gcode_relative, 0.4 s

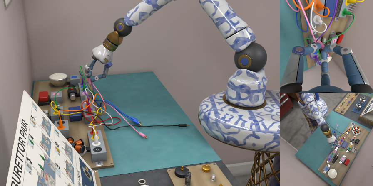R 676 -143 962, 58 3 -81, 81 -12 58, 10, tips 0 -25 147, 7 -3 139, -6 -3 139. Base. Camera 407 1186 1476, 4 -91 -41, -100 -4 1

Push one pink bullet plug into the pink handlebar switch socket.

G91 G1 X25.7 Y-24.8 Z-33.1 A-3.7 B-2.0 C1.1 S17.3
